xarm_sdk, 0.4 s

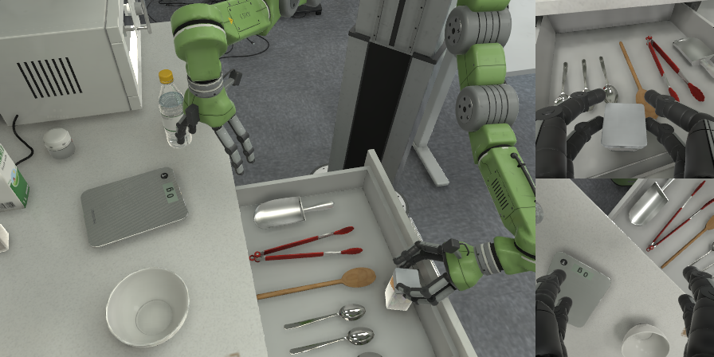R 628 -101 1105, 0 0 -100, 0 100 0, 126, tips 18 -74 147, 18 74 147, -18 74 147, -18 -74 147. L 556 322 898, 38 -71 -59, -88 -48 0, 42, tips 18 29 146, 18 -29 146, -18 -31 147, -18 31 147. Camera 1068 320 1721, -54 -36 -76, -55 83 0
right.set_servo_cartesian([627.7, -101.0, 1105.0, -179.9, -0.1, 180.0])
right.set_gripper_position(850)
right.move_thumb(18.4, -73.8, 146.7)
right.move_index(18.4, 73.6, 146.7)
right.move_middle(-18.4, 73.6, 146.7)
right.move_ring(-18.4, -73.6, 146.7)
left.set_servo_cartesian([555.7, 321.9, 897.9, 179.7, -53.8, -61.2])
left.set_gripper_position(285)
left.move_thumb(18.5, 29.2, 146.3)
left.move_index(18.4, -29.2, 146.4)
left.move_middle(-18.4, -30.9, 147.1)
left.move_ring(-18.4, 30.8, 147.1)

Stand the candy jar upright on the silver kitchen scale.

right.set_servo_cartesian([627.5, -101.1, 1105.1, -180.0, 0.0, 180.0])
left.set_servo_cartesian([562.0, 314.4, 975.3, 179.8, -53.6, -61.1])
left.set_gripper_position(288)
left.move_thumb(18.5, 29.4, 146.4)
left.move_index(18.4, -29.2, 146.3)
left.move_middle(-18.4, -24.9, 145.1)
left.move_ring(-18.4, 23.8, 145.1)
